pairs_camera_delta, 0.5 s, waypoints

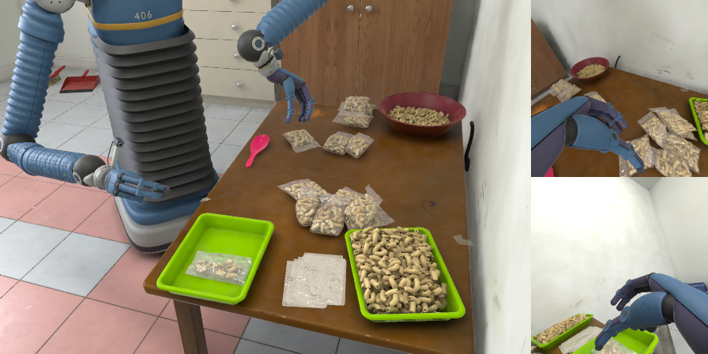R -261 33 1168, 96 26 5, 3 8 -100, 52, tips 15 3 143, 24 70 142, 6 70 142, -8 31 71. L 92 -170 1335, 19 98 -1, -78 15 -60, 52, tips 15 -3 143, 23 -70 142, 6 -70 142, -10 -70 137. Camera 1225, -5 -85 -53

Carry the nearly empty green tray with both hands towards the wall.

R: position x=+9 y=+6 z=+21 rotation rx=-14.0 ry=-9.4 rz=+12.2 grip=-18 thumb thumb_x=+0 thumb_y=+11 thumb_z=+1 index index_x=+0 index_y=-2 index_z=+0 middle middle_x=+1 middle_y=-3 middle_z=+0 ring ring_x=-1 ring_y=+0 ring_z=+0 | L: position x=-25 y=+67 z=-54 rotation rx=-2.2 ry=+10.8 rz=+7.6 grip=-18 thumb thumb_x=-1 thumb_y=-12 thumb_z=+1 index index_x=+0 index_y=+1 index_z=+0 middle middle_x=+1 middle_y=+2 middle_z=+0 ring ring_x=+0 ring_y=+2 ring_z=+0
